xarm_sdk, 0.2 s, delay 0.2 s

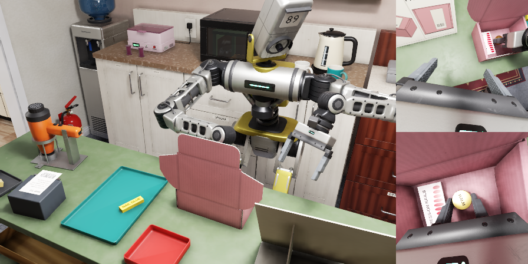R 531 -16 21, 40 -1 -92, -3 -100 0, 42. L 441 221 156, 51 -25 -82, -45 -89 0, 110. Base. Camera 1337 323 770, -78 -37 -50, -42 91 -2
right.set_servo_cartesian([531.2, -15.5, 21.2, 180.0, -23.7, -1.7])
right.set_gripper_position(325)
left.set_servo_cartesian([441.4, 221.2, 156.3, -179.9, -34.7, -26.7])
left.set_gripper_position(850)
base.move(0.0, 0.0, 0.0)

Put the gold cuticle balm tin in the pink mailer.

right.set_servo_cartesian([531.2, -15.6, 21.7, 179.9, -23.7, -1.7])
right.set_gripper_position(441)
left.set_servo_cartesian([441.4, 221.3, 156.1, -179.9, -34.7, -26.7])
